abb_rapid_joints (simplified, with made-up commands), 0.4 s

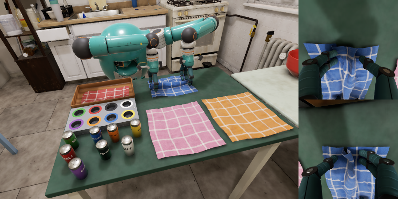R joints 143 26 -81 92 100 -88 -82, 446 122 23, 11 -1 -99, -99 3 -11, 52, tips 0 -35 145, 12 34 146, -12 34 146. L joints 121 104 -71 129 -77 87 53, 442 308 25, 11 0 -99, 99 -2 11, 53, tips 0 35 146, 12 -34 147, -12 -34 146. Torso joints 224. Base. Camera 1132 -19 480, -78 12 -61, 20 98 -6
T_ROB_R: MoveAbsJ [143.0,26.1,-81.0,91.6,100.2,-88.0,-82.3], v10, fine, tool0;
T_ROB_R: g_MoveTo 51.8;
T_ROB_R: Set_thumb [0.0,-35.0,145.4];
T_ROB_R: Set_index [11.5,34.0,146.4];
T_ROB_R: Set_middle [-11.5,33.9,146.3];
T_ROB_L: MoveAbsJ [121.4,104.4,-70.8,128.9,-77.4,86.9,52.8], v10, fine, tool0;
T_ROB_L: g_MoveTo 52.6;
T_ROB_L: Set_thumb [0.0,35.4,145.5];
T_ROB_L: Set_index [11.5,-34.3,146.7];
T_ROB_L: Set_middle [-11.5,-34.4,146.4];
Set_torso [224.1];
Set_base [0.0,0.0,0.0];

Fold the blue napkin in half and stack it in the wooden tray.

T_ROB_R: MoveAbsJ [142.7,26.0,-81.3,92.1,99.4,-87.6,-81.8], v10, fine, tool0;
T_ROB_R: g_MoveTo 51.9;
T_ROB_R: Set_thumb [0.0,-34.9,145.5];
T_ROB_R: Set_index [11.5,34.1,146.4];
T_ROB_R: Set_middle [-11.5,34.0,146.2];
T_ROB_L: MoveAbsJ [120.5,105.5,-71.1,130.5,-78.7,85.1,53.2], v20, fine, tool0;
T_ROB_L: Set_thumb [0.0,35.3,145.6];
T_ROB_L: Set_index [11.5,-34.3,146.8];
T_ROB_L: Set_middle [-11.5,-34.6,146.3];
Set_base [0.0,0.1,0.0];
